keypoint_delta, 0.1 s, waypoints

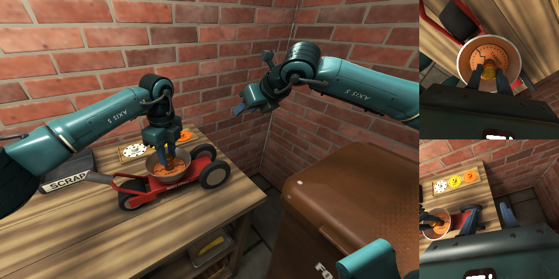R 109 217 473, -30 73 61, 90 0 44, 48. L -126 333 387, -2 100 0, 44 1 90, 30. Base. Camera 479, 0 57 82, 100 0 0

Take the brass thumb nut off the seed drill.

R501500500498500499498500499 L499498499479500477525501527 B500500500
